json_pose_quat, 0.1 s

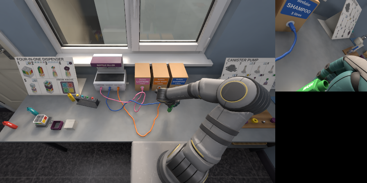R 407 -65 116, 1 -1 -100, 36 -93 1, 17, tips 12 24 104, 20 53 106, 5 54 105. Base. Head 0 52. Camera 14 159 773, 62 0 -79, 0 -100 0
{"arm": {"position": [0.407, -0.065, 0.116], "rotation": [0.004, 0.984, 0.180, 0.005], "gripper": 0.017, "thumb": [0.012, 0.024, 0.104], "index": [0.020, 0.053, 0.106], "middle": [0.005, 0.054, 0.105]}, "base": [0.000, 0.000, 0.000], "head": [0.001, 0.908]}

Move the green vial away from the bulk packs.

{"arm": {"position": [0.399, 0.003, 0.115], "rotation": [-0.001, 0.982, 0.188, 0.001], "gripper": 0.003, "thumb": [0.014, 0.036, 0.101], "index": [0.019, 0.045, 0.104], "middle": [0.005, 0.050, 0.103]}}
